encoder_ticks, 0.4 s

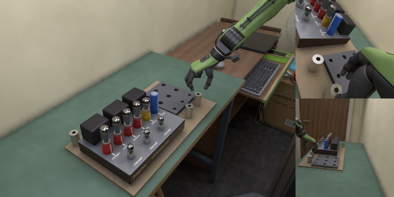R joints -46 45 115 -36 56, 256 -354 102, 0 0 -100, 97 -23 -1, 40, tips 15 19 124, 24 74 126, 6 75 126, -10 40 66. Torso joints 912. Base. Camera 635 435 653, -17 -80 -58, -98 21 -1
1523,2562,3353,1641,2680,40,15,19,124,24,74,126,6,75,126,-10,40,66,912,0,0,2048

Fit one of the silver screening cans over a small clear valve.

1553,2507,3305,1660,2632,38,15,22,124,24,72,125,6,73,125,-10,40,66,912,0,0,2048
